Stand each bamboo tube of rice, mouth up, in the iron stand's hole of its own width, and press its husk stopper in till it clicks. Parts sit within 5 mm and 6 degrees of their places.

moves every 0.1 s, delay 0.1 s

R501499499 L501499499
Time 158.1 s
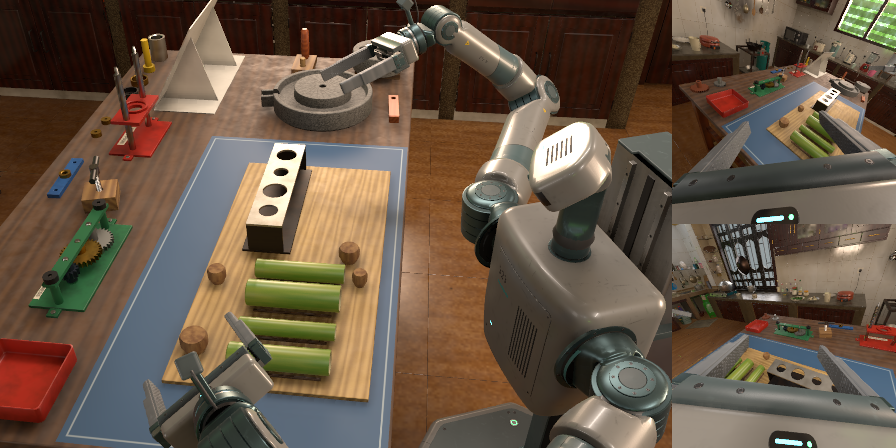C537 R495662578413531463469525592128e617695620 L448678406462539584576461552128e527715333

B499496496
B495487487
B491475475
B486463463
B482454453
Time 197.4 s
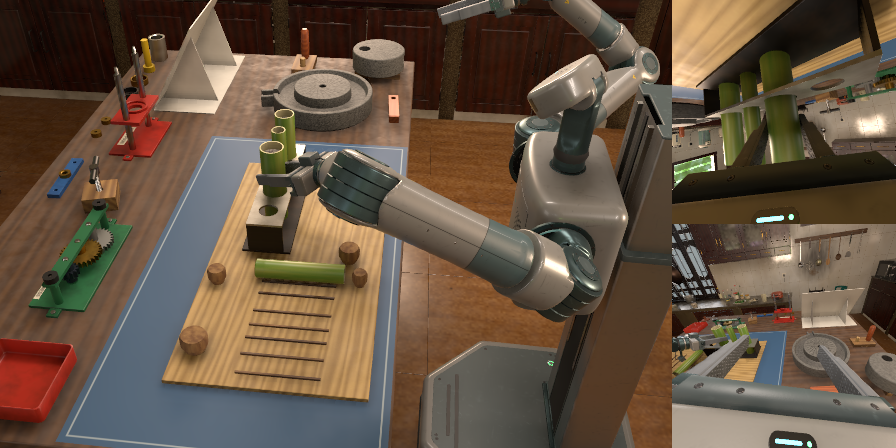C537 R563662670405531500508525597128e692694661 L458717575428538558437500422053e506649462

hold
hold
hold
hold
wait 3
L508494492501499500500
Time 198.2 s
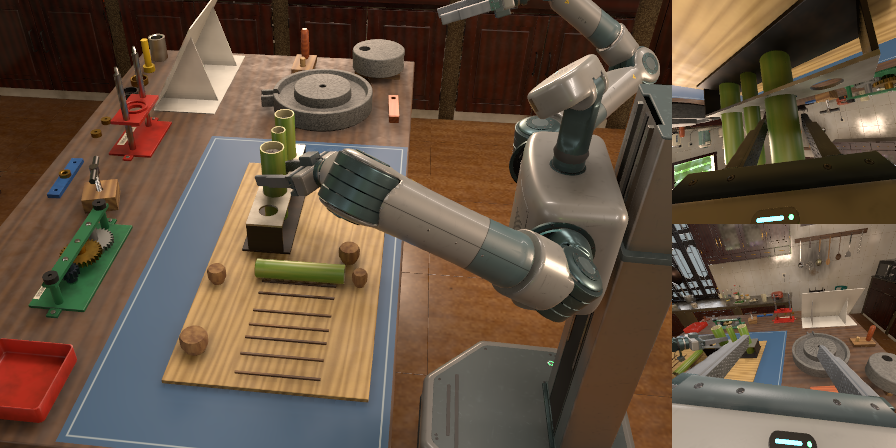C537 R563662670405531500508525597128e692694661 L459717575428538558437500422063e506649462

L516489486504496499500e507491492
L522483478512487495500
L524482474521478491500
L521484473528471488500
L516488473531467487500e490513516
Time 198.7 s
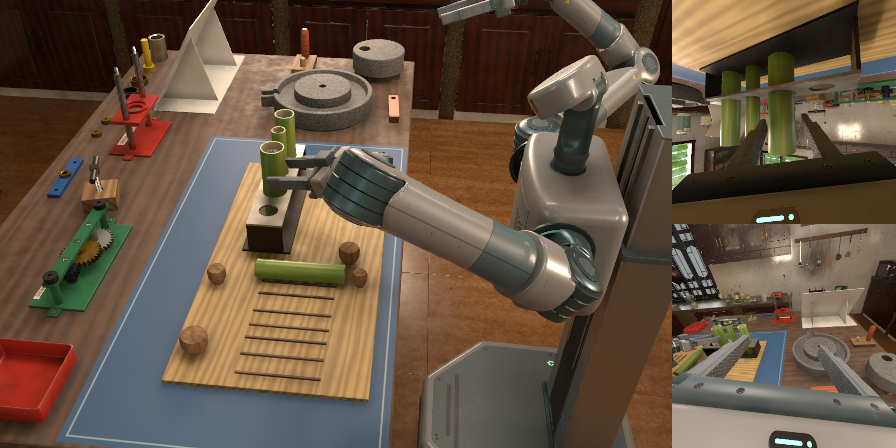C537 R563662670405531500508525597128e692694661 L465713569423535553448512416063e508648460

L513491473533465487500e490513524
L512494473534464487500e490514526
L511496472534464487500
L510499471534464486500e495508523
L510500470533464486500e506489522
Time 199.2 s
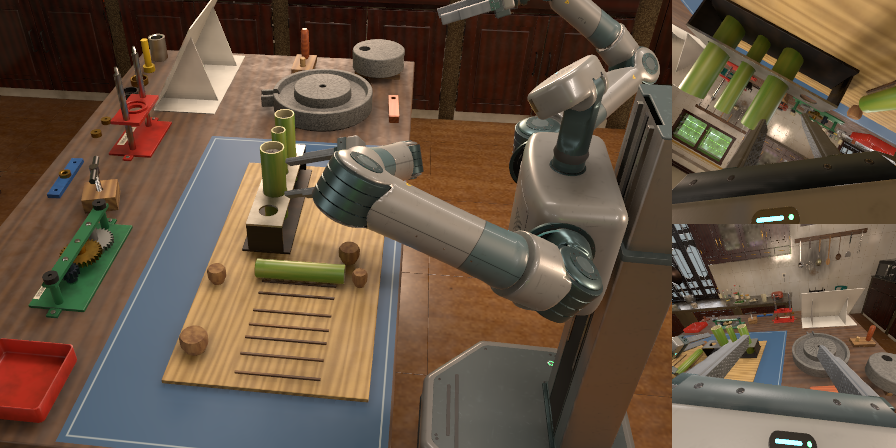C537 R563662671405531500508525597128e692694661 L471709558409533526499560420063e504653467

L510501470533464486500e515475518
L511502471533464487500e522466514
L511503471534464487500e517475505
L511504472534464486500e514479497
L511505472534464486500e507489488
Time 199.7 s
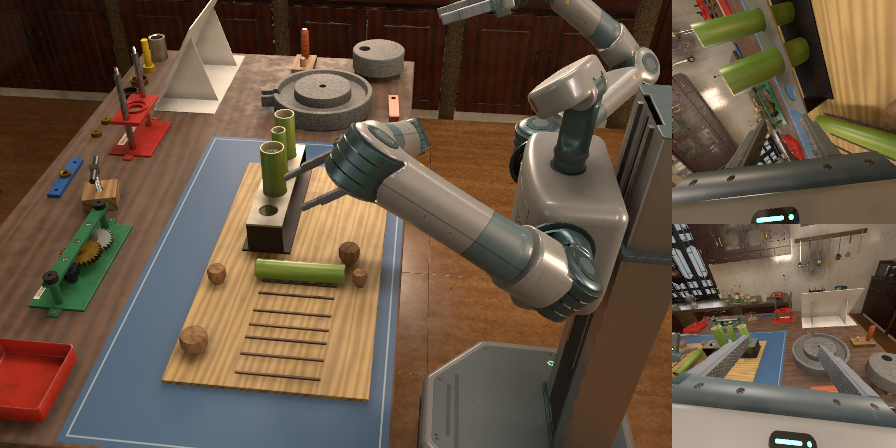C537 R563662671405531500508525597128e692694661 L475711544413549495549584477063e509645473

L511506473534465486500e501498481
L512506474533465486500e496507474
L512506475533465486500e493512468
L512507476533464486500e493514464
L512507477533464486500
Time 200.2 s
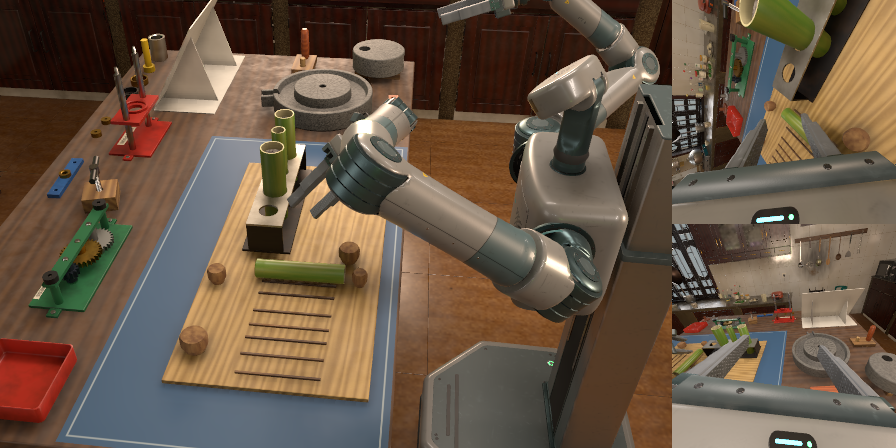C537 R563662670405531500508525597128e692694661 L479713534430570484560569541063e509645464

L512507477533465486500
L513508477534465486500
L512510477533466486500
L511516476529469488500
L509522477524474490500
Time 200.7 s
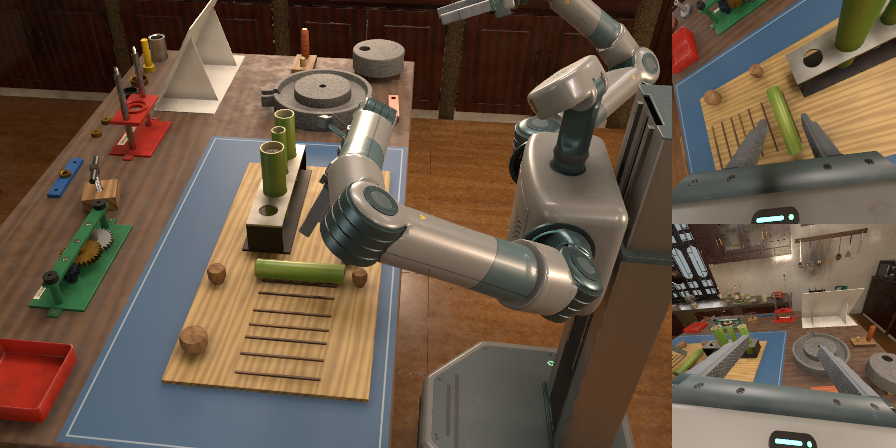C537 R563662670405531500508525597128e692694661 L485717524456590496529519594063e507653444

L505529482515483493500e496532465
L501531489508492496500
L499523495
L499512498
hold
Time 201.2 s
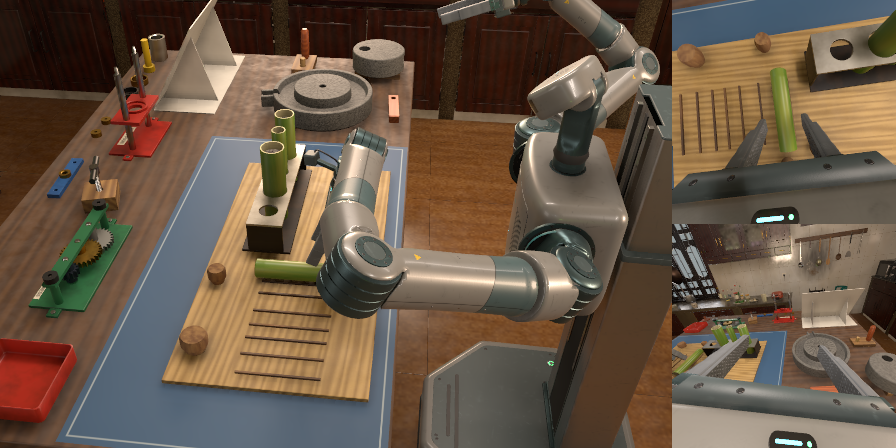C537 R563662670405531500508525597128e692694661 L486729518464593505511499599063e506665430

hold
hold
hold
L499509499500500501493
L498519500
L496530500
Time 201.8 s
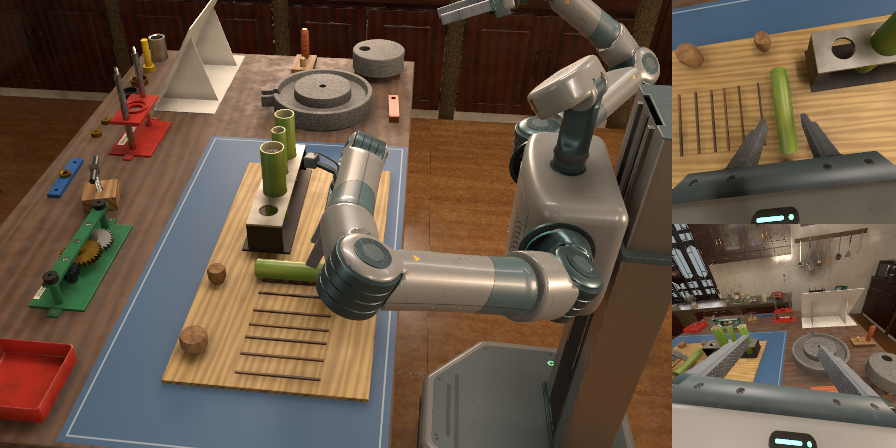C537 R563662670405531500508525597128e692694661 L485731518463593505511500599056e506666430

L495534500499500500500
L496531500
L497523500
L499513499
hold
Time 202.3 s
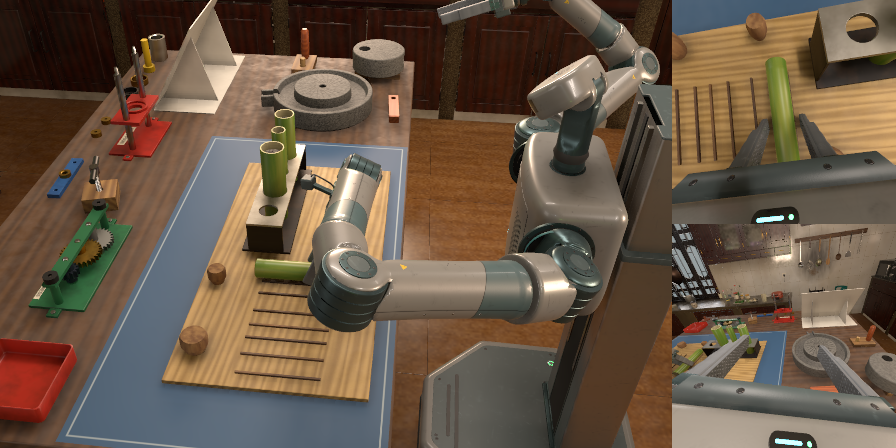C537 R563662670405531500508525597128e692694661 L483743518463593504511501599056e502674432

L501501499
hold
hold
L501499499500500500460
L501499499500500500460
L501499499500500501460
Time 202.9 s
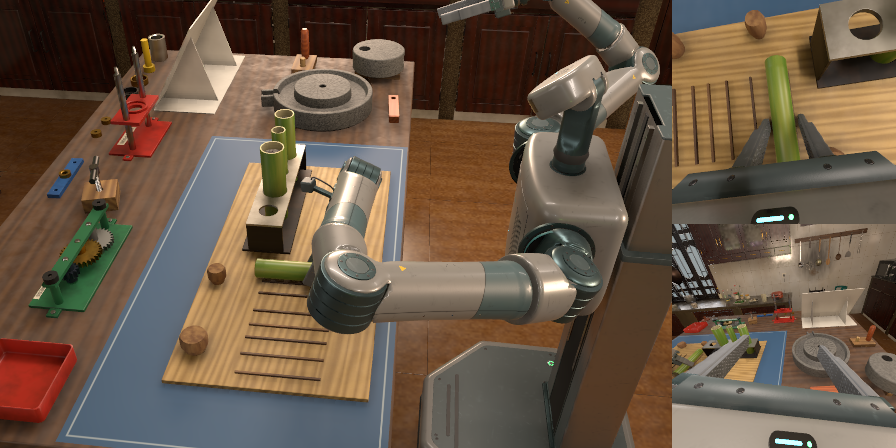C537 R563662670405531500508525597128e692694661 L483744518463593504511501599039e502675432

L500499499501500501490
L500499499501500500490
L500500499500500500490
hold
hold
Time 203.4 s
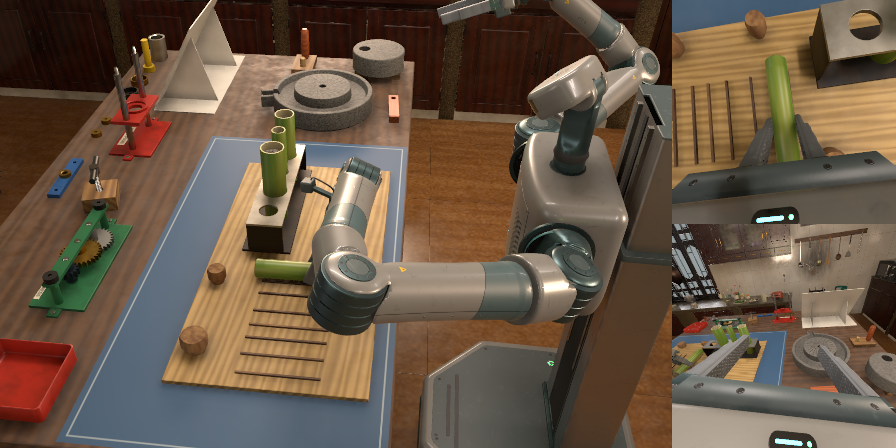C537 R563662670405531500508525597128e692694661 L483744518463593504511500599039e502675431

hold
hold
L501488499500501501500e503491500
L500477499498503502500e506481502
L499464498489512505500
L498458498480521509500
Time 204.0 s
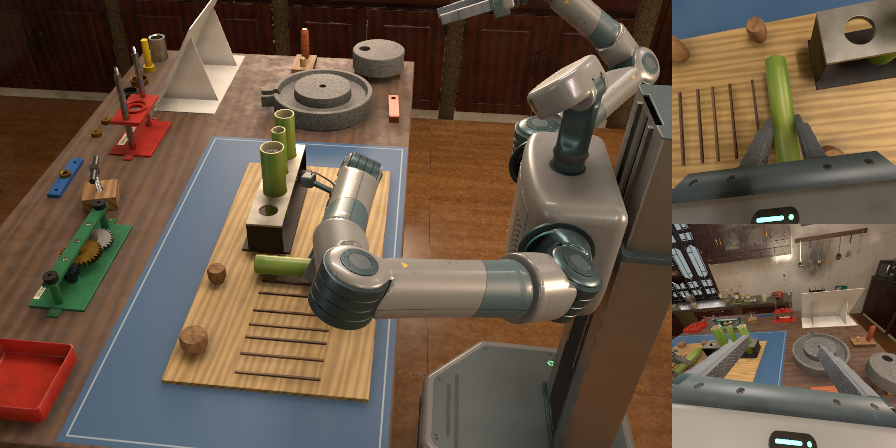C537 R563662670405531500508525597128e692694661 L483740518462592503514502599039e502672432

L496459498472529512500
L494463499468533514500
L493468500467534514500
L492470502466535514500
L491471505466535514500e510471527
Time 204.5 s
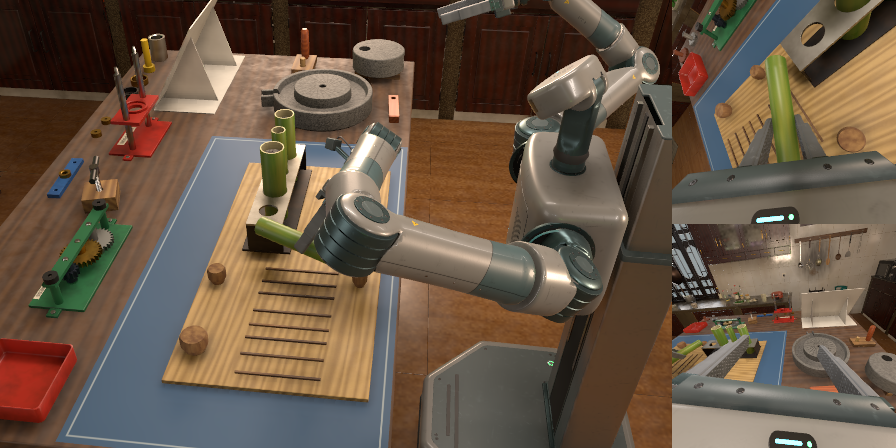C537 R563662671405531500508525597128e692694661 L481724518443581486549547573039e505657443

L490471507467535514500e512472524
L490471509467535514500e513474519
L490472510467535514500e513477514
L490473512467535514500e513479508
L489474514467535514500e513481503
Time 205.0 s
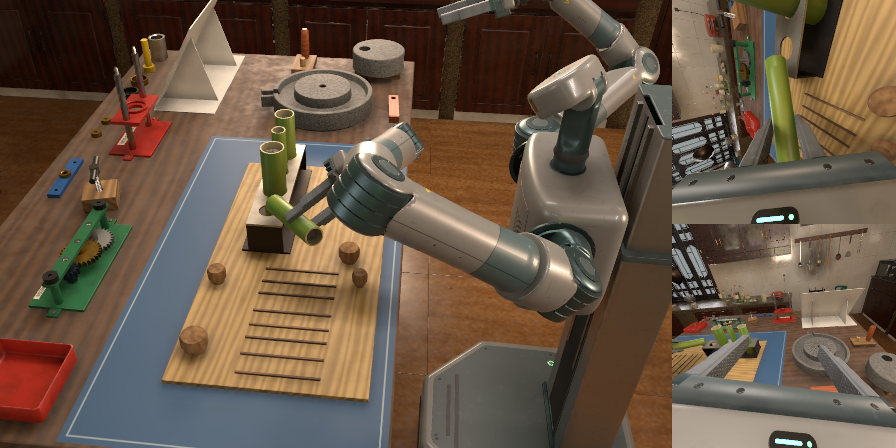C537 R563662670405531500508525597128e692694661 L476713522421559487559581509039e510646453

L489474515467535514500e514483497
L490474516466535514500e515484491
L490475517467535514500e516486485
L491476518467535514500e516488479
L491478519467535514500e517490474
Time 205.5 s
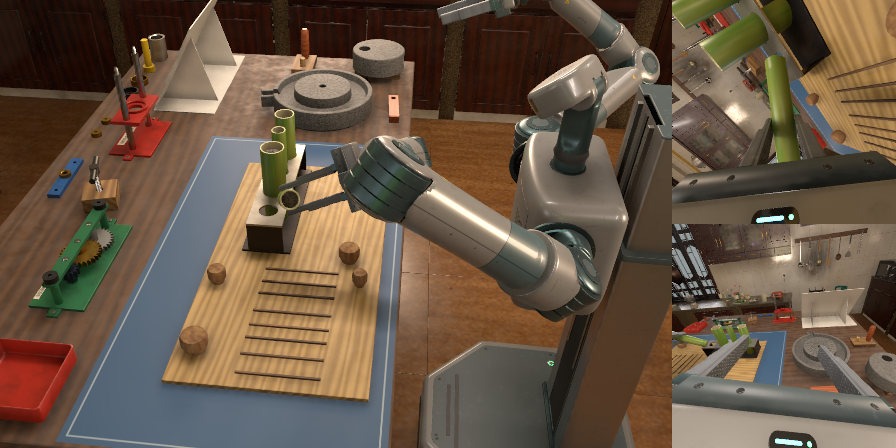C537 R563662670405531500508525597128e692694661 L471702530408539508528577443039e516638451

L491479519467535514500e518491470
L491480520467535515500e519492469
L492482520467535515500
L491483521466535514500
L490484523467534514500
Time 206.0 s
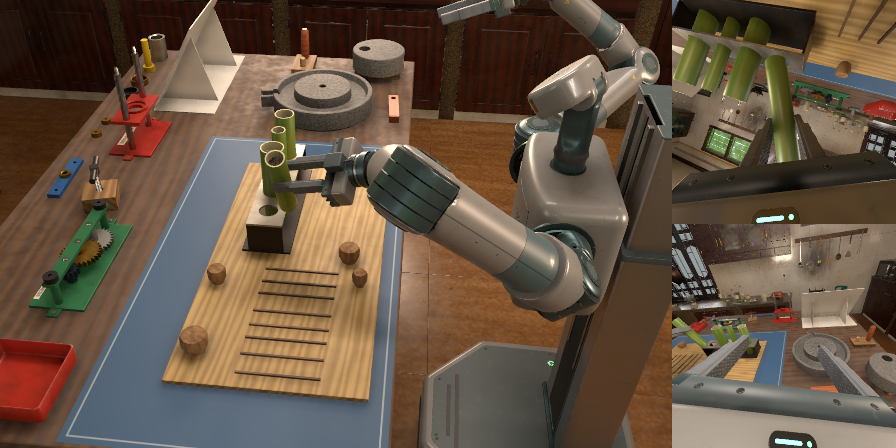C537 R563662670405531500508525597128e692694661 L467694539413532539475539411039e524634438

L486486528471531512500e511494491
L483490531476526510500e498501502
L482501530485516506500e482512509
L484510525493508503500
L490511515
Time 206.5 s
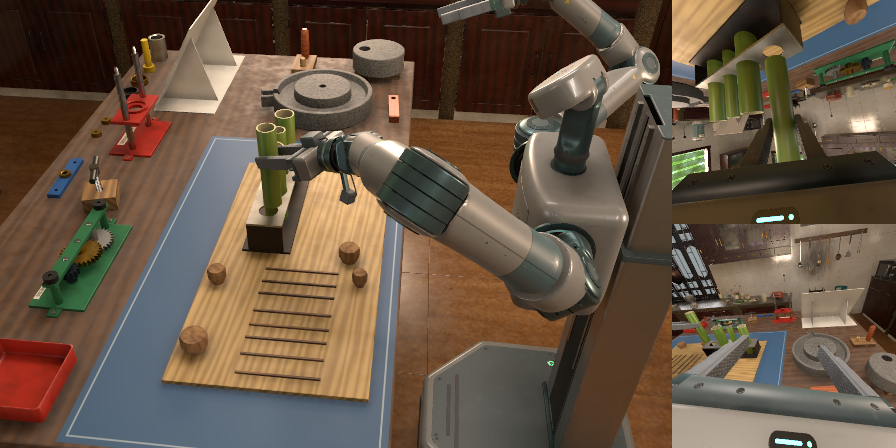C537 R563662671405531500508525597128e692694661 L460691551427538557439500421039e527632435

hold
L500500501
L501499499
hold
hold
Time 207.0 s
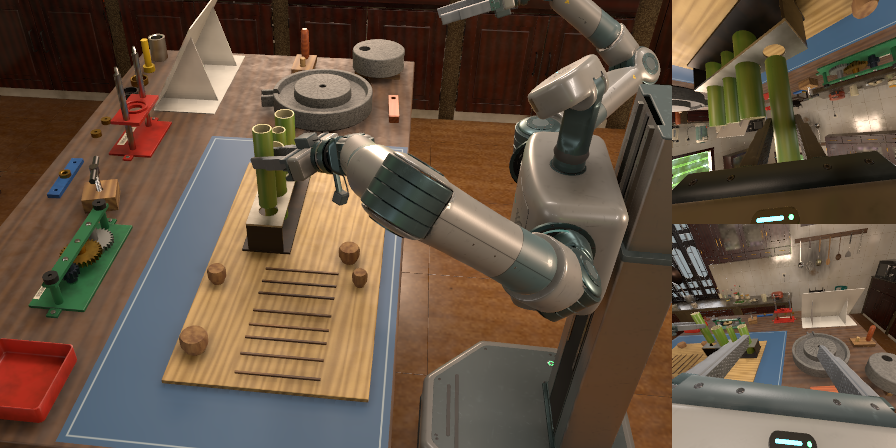C537 R563661670405531500508525597128e692694661 L458694554428538557438500422039e522636438

hold
L501501498501500501500
L501504498
L501508499
L501509499
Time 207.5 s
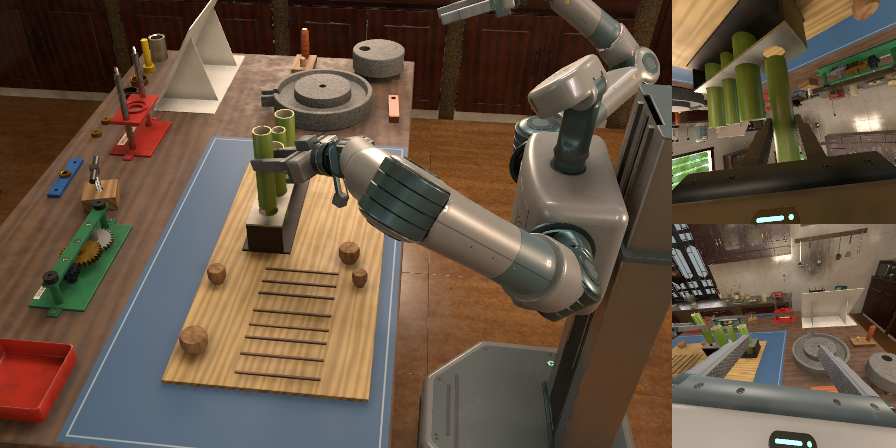C537 R563662670405531500508525597128e692694661 L458695554427537558438500422039e521637438

L501509499
L501509499
L501512499e489515499
L501516499e484523496
L501522499e481527497
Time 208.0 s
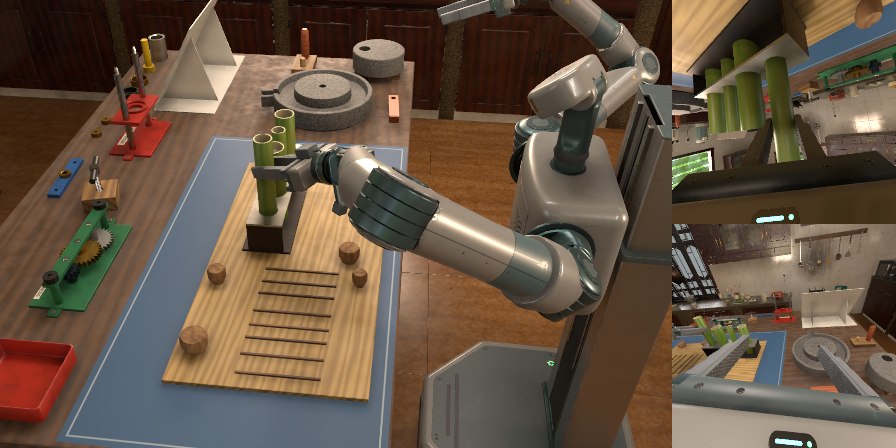C537 R563662670405531500508525597128e692694661 L458700554427537558438500422039e517641438

L501526499
L501528499
L501527498
L501523499
L501518498
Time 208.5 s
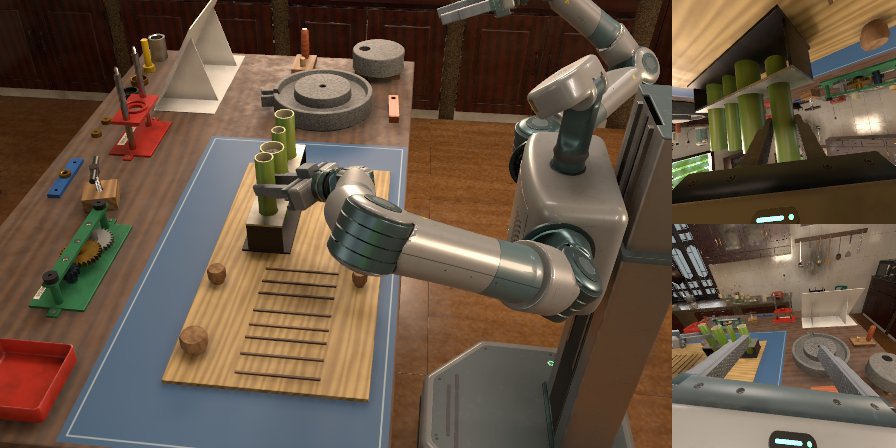C537 R563662670405531500508525597128e692694661 L458712554427537558438500422039e510652437

L501512499
L501507499
L501503499
hold
hold
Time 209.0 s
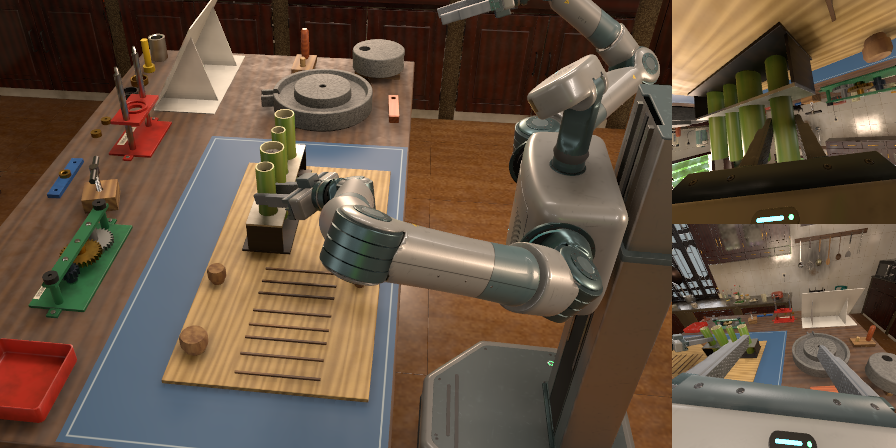C537 R563662670405531500508525597128e692694661 L458717554427537558438500422039e507657438

L501499499500500500510
L501499498e499504498
Le499505498
hold
hold
hold
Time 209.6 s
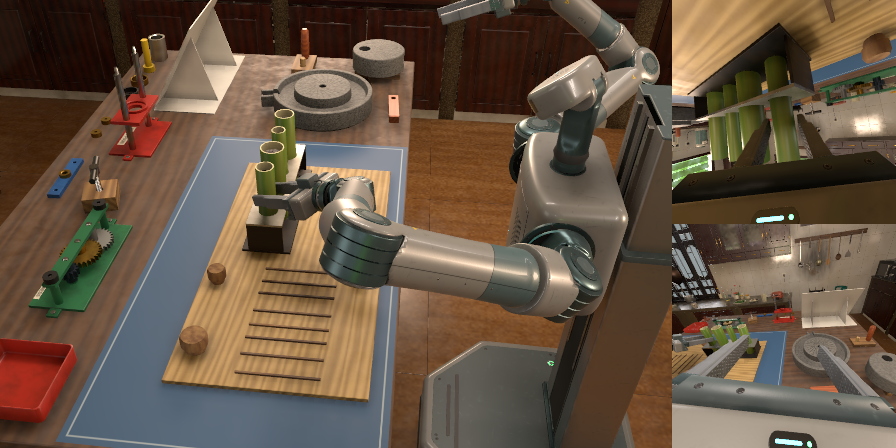C537 R563662670405531500508525597128e692695661 L458717554427537558438500422049e507658437

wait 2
L508494493501499500514
L516489487503497498500
L521484480511488495500
L521483475519479490500
L516485474525472487500e495503507
